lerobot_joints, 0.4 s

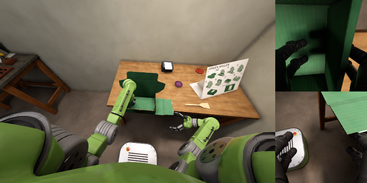R joints 48 -24 60 39 92 -134 16, 359 -267 -19, 19 76 -62, 97 -25 0, 106, tips 18 -61 147, 18 61 147, -18 61 147, -18 -60 147. L joints -14 -13 57 55 38 -126 -33, 479 124 21, 1 12 -99, 2 99 12, 55, tips 19 36 147, 18 -35 146, -18 -34 146, -18 36 147. Torso joints 729. Base. Camera 100 5 764, 56 5 -83, 9 -100 0
{"right_j1.pos": 48.4, "right_j2.pos": -23.7, "right_j3.pos": 60.1, "right_j4.pos": 39.1, "right_j5.pos": 92.4, "right_j6.pos": -134.3, "right_j7.pos": 16.4, "right_grip.pos": 84, "right_thumb_x.pos": 18.3, "right_thumb_y.pos": -61.0, "right_thumb_z.pos": 146.7, "right_index_x.pos": 18.4, "right_index_y.pos": 60.6, "right_index_z.pos": 146.7, "right_middle_x.pos": -18.4, "right_middle_y.pos": 60.5, "right_middle_z.pos": 146.7, "right_ring_x.pos": -18.4, "right_ring_y.pos": -60.5, "right_ring_z.pos": 146.7, "left_j1.pos": -14.3, "left_j2.pos": -13.1, "left_j3.pos": 57.3, "left_j4.pos": 55.3, "left_j5.pos": 37.8, "left_j6.pos": -125.8, "left_j7.pos": -33.4, "left_grip.pos": 43, "left_thumb_x.pos": 18.6, "left_thumb_y.pos": 36.1, "left_thumb_z.pos": 146.7, "left_index_x.pos": 18.4, "left_index_y.pos": -34.7, "left_index_z.pos": 146.3, "left_middle_x.pos": -18.4, "left_middle_y.pos": -34.5, "left_middle_z.pos": 146.4, "left_ring_x.pos": -18.4, "left_ring_y.pos": 35.9, "left_ring_z.pos": 146.5, "t1.pos": 728.8, "forward.pos": 0.0, "left.pos": 0.0, "turn_left.pos": 0.0}

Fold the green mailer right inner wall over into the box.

{"right_j1.pos": 45.0, "right_j2.pos": -29.2, "right_j3.pos": 67.0, "right_j4.pos": 42.9, "right_j5.pos": 96.5, "right_j6.pos": -138.1, "right_j7.pos": 18.1, "right_grip.pos": 69, "right_thumb_x.pos": 18.3, "right_thumb_y.pos": -50.7, "right_thumb_z.pos": 147.7, "right_index_x.pos": 18.4, "right_index_y.pos": 46.8, "right_index_z.pos": 148.6, "right_middle_x.pos": -18.4, "right_middle_y.pos": 47.3, "right_middle_z.pos": 148.7, "right_ring_x.pos": -18.4, "right_ring_y.pos": -47.2, "right_ring_z.pos": 148.7, "left_j1.pos": -14.8, "left_j2.pos": -12.7, "left_j3.pos": 55.8, "left_j4.pos": 55.0, "left_j5.pos": 36.1, "left_j6.pos": -124.4, "left_j7.pos": -33.6, "left_grip.pos": 50, "left_thumb_x.pos": 18.6, "left_thumb_y.pos": 35.8, "left_thumb_z.pos": 146.2, "left_index_x.pos": 18.4, "left_index_y.pos": -42.3, "left_index_z.pos": 148.3, "left_middle_x.pos": -18.4, "left_middle_y.pos": -41.8, "left_middle_z.pos": 148.2, "left_ring_x.pos": -18.4, "left_ring_y.pos": 36.1, "left_ring_z.pos": 146.3, "t1.pos": 728.3, "forward.pos": 0.1, "left.pos": 0.0, "turn_left.pos": 0.0}
